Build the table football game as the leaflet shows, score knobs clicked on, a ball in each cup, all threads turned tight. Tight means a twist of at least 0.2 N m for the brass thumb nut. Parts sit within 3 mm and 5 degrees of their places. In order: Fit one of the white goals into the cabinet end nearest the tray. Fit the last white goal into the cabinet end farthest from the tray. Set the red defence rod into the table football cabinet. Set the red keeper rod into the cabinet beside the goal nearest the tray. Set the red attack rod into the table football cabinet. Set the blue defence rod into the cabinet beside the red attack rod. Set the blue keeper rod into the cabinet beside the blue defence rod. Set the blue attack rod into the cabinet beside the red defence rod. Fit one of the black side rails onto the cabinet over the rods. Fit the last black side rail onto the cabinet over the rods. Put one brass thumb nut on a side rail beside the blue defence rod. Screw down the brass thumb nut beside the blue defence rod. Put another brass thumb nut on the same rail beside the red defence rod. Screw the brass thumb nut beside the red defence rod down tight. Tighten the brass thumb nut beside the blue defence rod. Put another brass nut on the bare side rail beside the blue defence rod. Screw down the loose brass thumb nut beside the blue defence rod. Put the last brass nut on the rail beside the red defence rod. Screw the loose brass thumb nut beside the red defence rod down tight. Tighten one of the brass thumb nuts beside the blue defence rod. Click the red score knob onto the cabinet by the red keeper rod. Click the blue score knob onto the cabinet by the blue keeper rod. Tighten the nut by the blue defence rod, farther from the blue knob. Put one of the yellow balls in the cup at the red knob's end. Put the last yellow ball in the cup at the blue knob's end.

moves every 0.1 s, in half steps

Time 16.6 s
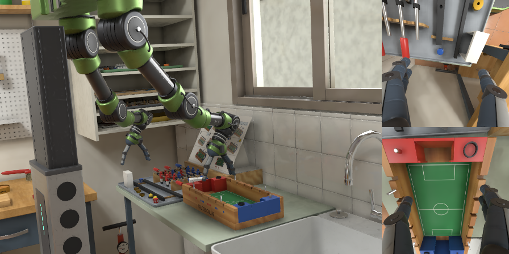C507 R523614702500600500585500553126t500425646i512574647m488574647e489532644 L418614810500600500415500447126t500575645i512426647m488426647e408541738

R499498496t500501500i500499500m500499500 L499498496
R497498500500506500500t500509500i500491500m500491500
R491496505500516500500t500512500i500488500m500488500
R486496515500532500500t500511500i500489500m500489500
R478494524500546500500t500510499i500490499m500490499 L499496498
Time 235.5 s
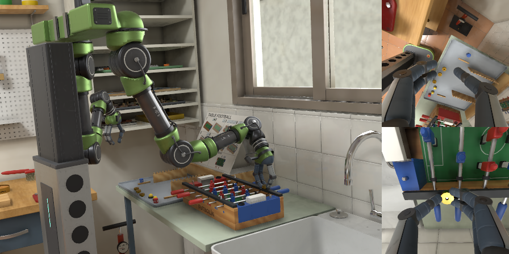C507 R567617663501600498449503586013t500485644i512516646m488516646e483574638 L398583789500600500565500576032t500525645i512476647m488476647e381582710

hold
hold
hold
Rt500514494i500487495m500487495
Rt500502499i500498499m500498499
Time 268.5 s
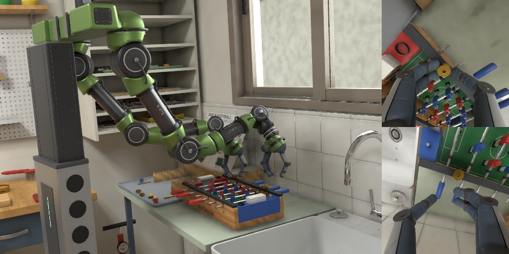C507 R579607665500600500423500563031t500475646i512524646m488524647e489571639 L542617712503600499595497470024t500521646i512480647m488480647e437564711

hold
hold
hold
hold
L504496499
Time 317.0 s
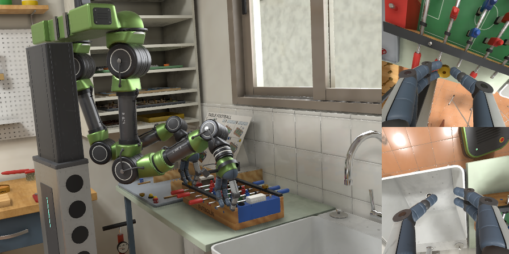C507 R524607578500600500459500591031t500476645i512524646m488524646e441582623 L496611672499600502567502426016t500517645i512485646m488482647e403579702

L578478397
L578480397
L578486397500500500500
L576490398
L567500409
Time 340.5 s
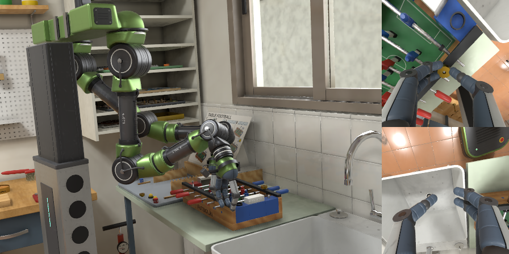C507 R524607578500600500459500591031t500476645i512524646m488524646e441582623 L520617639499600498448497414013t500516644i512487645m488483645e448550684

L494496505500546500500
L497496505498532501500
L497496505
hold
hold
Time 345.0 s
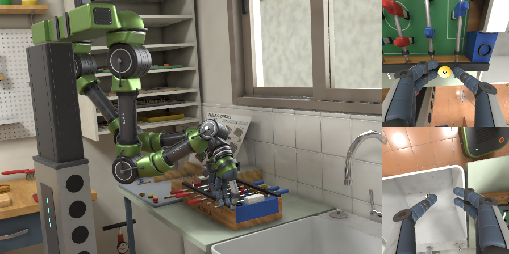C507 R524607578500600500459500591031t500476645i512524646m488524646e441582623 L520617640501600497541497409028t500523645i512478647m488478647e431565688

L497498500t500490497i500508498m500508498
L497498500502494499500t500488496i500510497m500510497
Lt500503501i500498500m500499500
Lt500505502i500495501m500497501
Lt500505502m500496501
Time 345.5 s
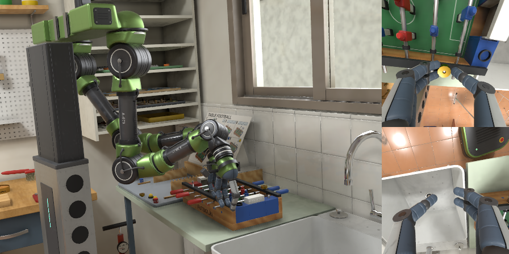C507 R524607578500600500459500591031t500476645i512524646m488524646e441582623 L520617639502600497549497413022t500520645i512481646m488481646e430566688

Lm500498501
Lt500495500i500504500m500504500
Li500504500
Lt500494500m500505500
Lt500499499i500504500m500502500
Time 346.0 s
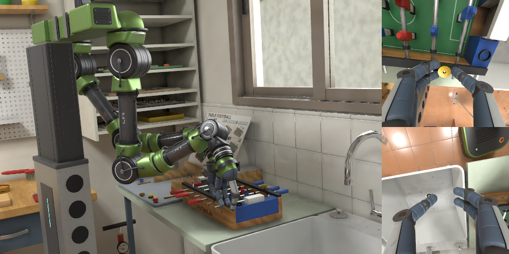C507 R524607578500600500459500591031t500476645i512524646m488524646e441582623 L520617639502600497549497413019t500519646i512482646m488482647e430566688

Li500504501m500500499
Lt500490496i500505498m500507497
Lt500479491i500512495m500516494
Lt500477490i500514494m500517494
Lt500477489i500515493m500518493
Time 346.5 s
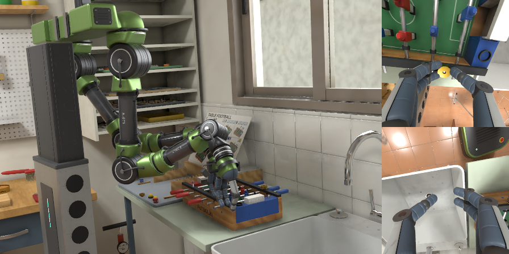C507 R524607578500600500459500591031t500476645i512524646m488524646e441582623 L520617639502600498549497413015t500516645i512485646m488483646e430566688

Lt500475488i500517493m500520492
L496498501500504500500t500474487i500518492m500522491
L496498501500518500500t500474486
L494498502500530500500t500474487i500516493
L493496501500538500500t500475487i500514493
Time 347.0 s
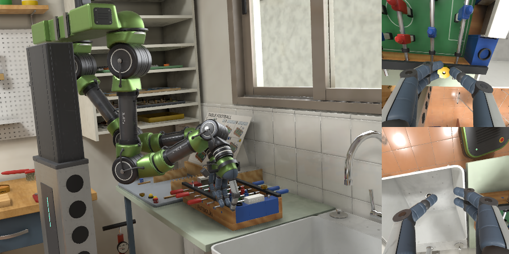C507 R524607578500600500459500591031t500476645i512524646m488524646e441582623 L521617639501600498542497409013t500516644i512488645m488483646e431565688

L493498501500542500500
L493498501498542501500
L494496502498540501500
L494496502499532498500
L495496504499524498500
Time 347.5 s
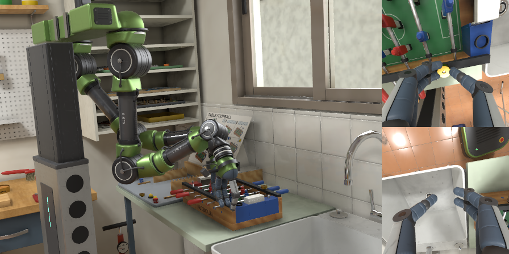C507 R524607578500600500459500591031t500476645i512524646m488524646e441582623 L520617639500600497515497401013t500516644i512486645m488484646e435562687

L497498503499518498500i500517493
L498498504500516500500
L498498504500514500500
L498498504500516500500
L498498504500526500500
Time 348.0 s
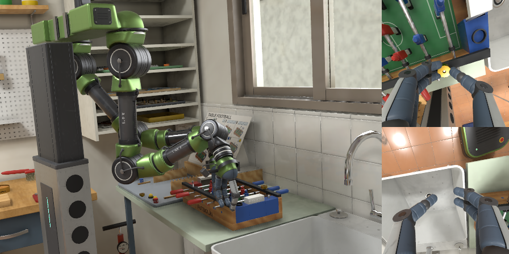C507 R524607578500600500459500591031t500476645i512524646m488524646e441582623 L520617639500600497503497400013t500516644i512486645m488486646e437561687

L498498504500534500500t500475488m500518492
L498496504500540500500
L498496504500538500500
L500498503500526500500
Lt500476489i500517493m500516493
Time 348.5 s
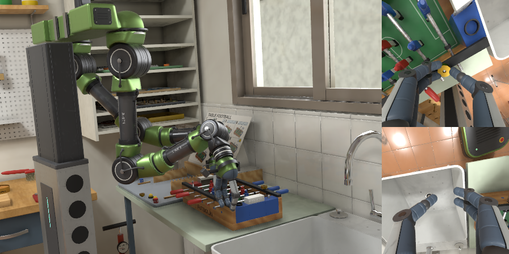C507 R524607578500600500459500591031t500476645i512524646m488524646e441582623 L519617639499600497479497402013t500516644i512485645m488486646e442557686

hold
hold
L500498503499504498500
L500498503499516498500
L500498503500528497500
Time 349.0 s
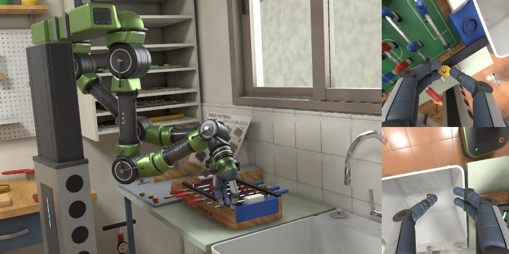C507 R524607578500600500459500591031t500476645i512524646m488524646e441582623 L519617639499600497476496403013t500516645i512485645m488486646e442556686

L500498503502538499500t500477489i500517493m500515493
L500498503500542500500
L500496503500542500500
L500496503500540500500
L500496503500530500500
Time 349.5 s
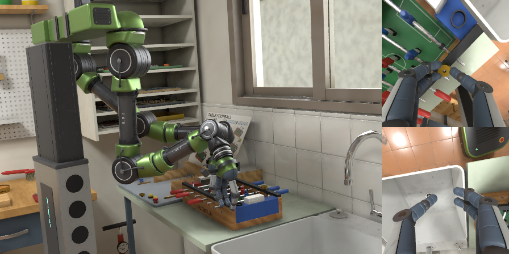C507 R524607578500600500459500591031t500476645i512524646m488524646e441582623 L519617639498600497450497413013t500516645i512484645m488487645e448550684

hold
Li500519492
L497498500500498500500
hold
hold
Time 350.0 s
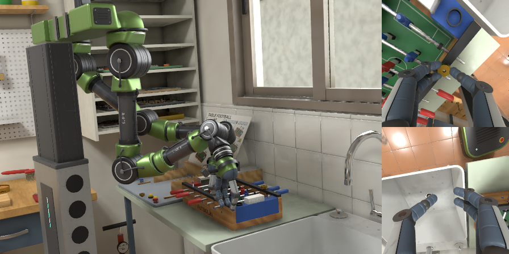C507 R524607578500600500459500591031t500476645i512524646m488524646e441582623 L519617639498600497446497416013t500516645i512484645m488487645e449549683

hold
hold
Lt500486495i500511496m500508497
Lt500499500i500501500m500501500
Lt500501500i500499500m500499500
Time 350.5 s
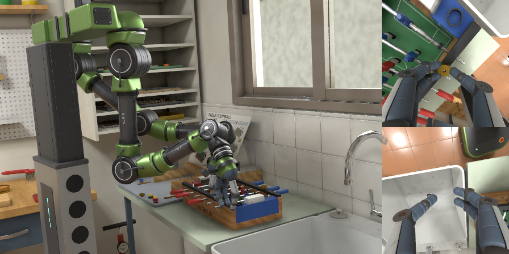C507 R524607578500600500459500591031t500476645i512524646m488524646e441582623 L519617639498600497446497416015t500517645i512483646m488486646e449549683

Lt500502500i500498500m500498500
Lt500503500i500497500m500496500
Lt500505500i500495500m500494500
Lt500505500i500495500m500492500
Li500497500m500492500
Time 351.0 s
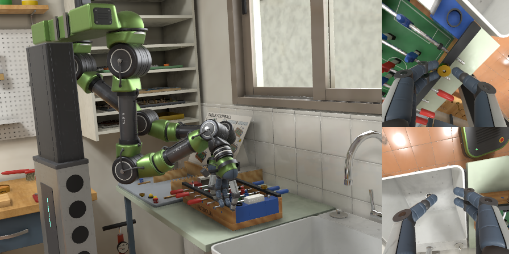C507 R524607578500600500459500591031t500476645i512524646m488524646e441582623 L519617639498600497446497416026t500522645i512478646m488480646e449549683

Lm500496500
Li500500501m500499501
hold
hold
L497492503m500501500
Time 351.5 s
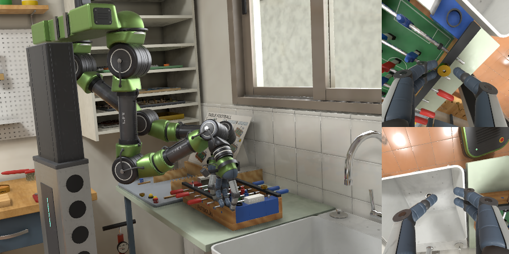C507 R524607578500600500459500591031t500476645i512524646m488524646e441582623 L519617639498600497446497416031t500524645i512477647m488476647e449549683

L496478501
L491464508500496500500t500501500i500499500
L480458520499492498500
L464460541500486497500
L445464565500478497500
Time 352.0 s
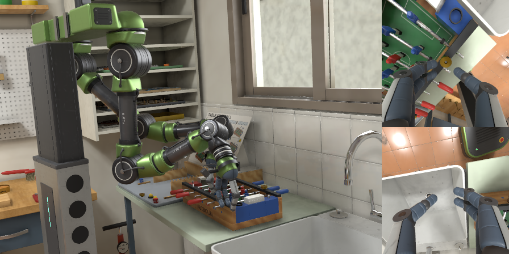C507 R524607578500600500459500591031t500476645i512524646m488524646e441582623 L517611642499600497449497414031t500525645i512476647m488476646e444555686

L428472585500470497500
L419480596499466498500
L414488600502464499500
L413492601502462499500
L413496601502462499500
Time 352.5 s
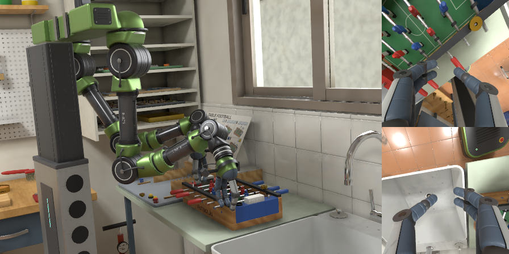C507 R524607579500600500459500591031t500476645i512524646m488524646e441582623 L501606662501600497471498404032t500525645i512476647m488476646e423572698

L414496600502462499500
L414498600502464499500
L415500601502464499500
L414500602502464499500
L415500601502464499500
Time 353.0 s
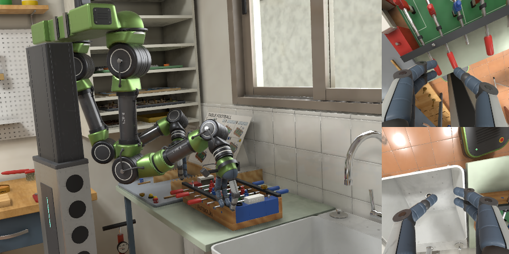C507 R524607578500600500459500591031t500476645i512524646m488524646e441582623 L483606684504600498499498400032t500525645i512476647m488476646e400580706

L414500600502464499500
L414502600503464497500
L414502600503462497500
L416500598504462499500
L417500600503464500500
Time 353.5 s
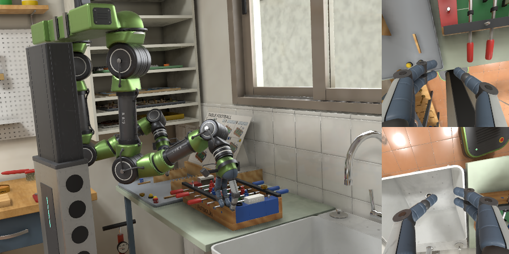C507 R524607579500600500459500591031t500476645i512524646m488524646e441582622 L465606705506600500527498404032t500525645i512476647m488476646e378582706

L417500600503464500500
L420502594504466499500
L430502584504468499500
L442500568504476499500
L458500549503482500500
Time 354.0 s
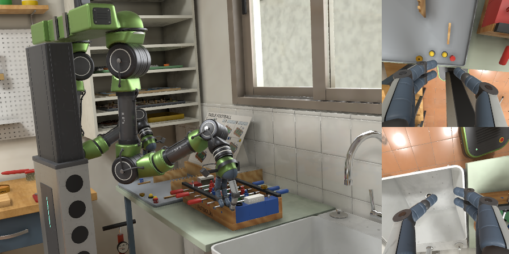C507 R524607579500600500459500591031t500476645i512524646m488524646e441582622 L449607725506600503549499413032t500525645i512476647m488476646e366581698

L473500531503490500500
L487500516501494502500
hold
hold
hold
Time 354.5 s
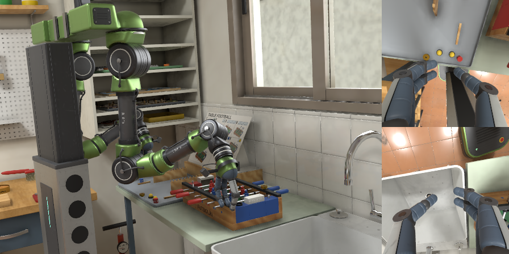C507 R524607579500600500459500591031t500476645i512524646m488524646e441582622 L445607729506600504553500416032t500525645i512476647m488476646e366580696

L497500500
hold
L497498500
R497486500e500488500 L499488498e499488498
R499470498e500470500 L500470500e499470498
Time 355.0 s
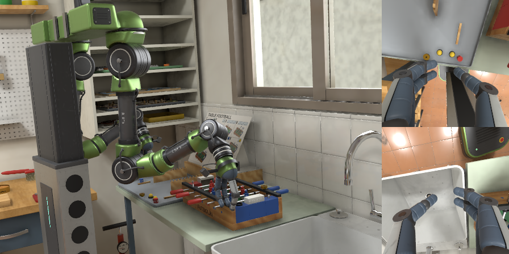C507 R524606579500600500459500591031t500476645i512524646m488524646e441582622 L445606729506600504553500416032t500525645i512476647m488476646e365580696

R499452498e500454500 L500454500e499454498
R499448498e500448500 L497448500e499446498
R497456500e498454501 L497456500e499454498
R498472501e498470501 L497472500e499470498
hold
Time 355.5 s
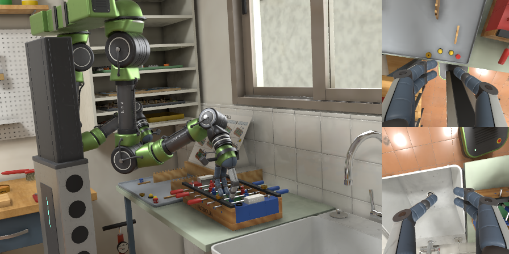C507 R524597578500600500459500591031t500476645i512524646m488524646e441572623 L445597729506600504553500415032t500525645i512476647m488476646e365571696

hold
hold
L494512505500502500500
L486528512500506500500
L477554522498510501500
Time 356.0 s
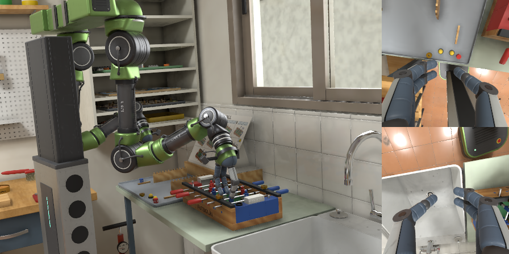C507 R524597579500600500459500591031t500476645i512524646m488524646e441572622 L445599730506600504552500415032t500525645i512476647m488476646e365570696

L468574530498514501500
L462594538500518503500
L458604544500520503500
L460606542501520504500
L464598538501518504500
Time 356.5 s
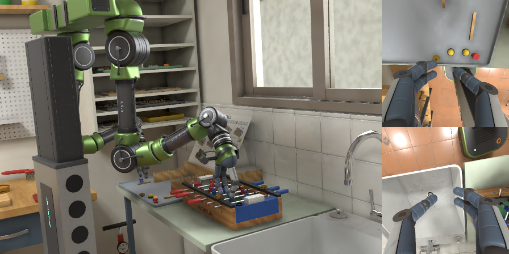C507 R524597579500600500459500591031t500476645i512524646m488524646e441572622 L437618738504600502541500409032t500525645i512476647m488476646e366570692

L471580530501514504500
L478560521498510504500
L486540512
L494524505495502504500
L497512503
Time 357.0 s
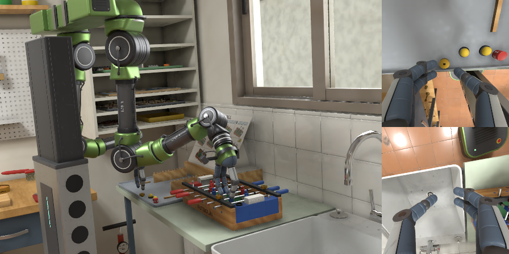C507 R524597579500600500459500591031t500476645i512524646m488524646e441572622 L433631742502600501535500406032t500525645i512476647m488476646e369570693

hold
hold
hold
hold
hold
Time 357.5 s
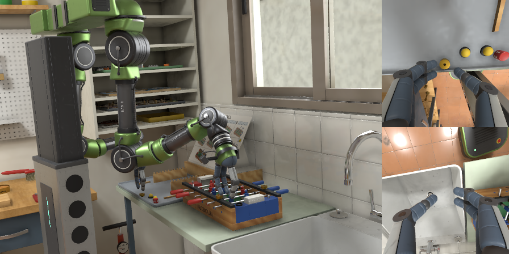C507 R524597579500600500459500591031t500476645i512524646m488524646e441572622 L433632742501600500535500406032t500525645i512476647m488476646e370571694

hold
hold
L499500498
hold
hold
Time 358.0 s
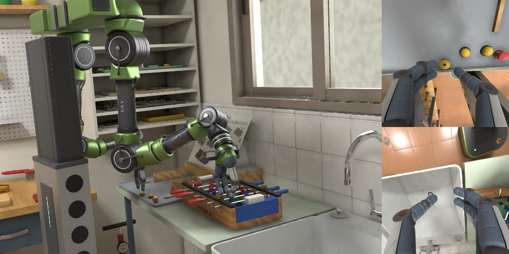C507 R524597579500600500459500591031t500476645i512524646m488524646e441572622 L433632742501600500535500406032t500525645i512476647m488476646e370571694

L499510498
L499520498
L499532498501500502500
L499536498
L499534498
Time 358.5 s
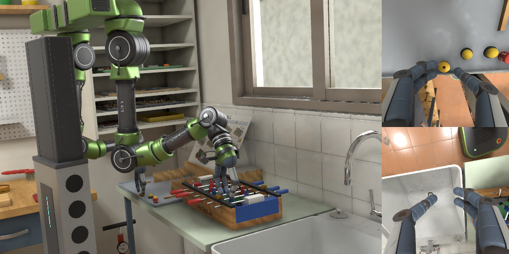C507 R524597579500600500459500591031t500476645i512524646m488524646e441572622 L433637742500600500535500406032t500525645i512476647m488476646e370571694

L497526500
L497516500
hold
hold
Lt500496500i500505500m500504500
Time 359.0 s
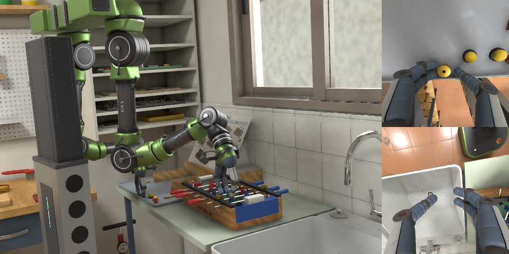C507 R524597579500600500459500591031t500476645i512524646m488524646e441572622 L433640742500600500535500406032t500525645i512476647m488476646e370571695

Lt500490500i500506500m500510500
Lm500505500
Lt500495500i500506500m500505500
Lt500499500i500503500m500501500
Lt500497499i500504499m500504499
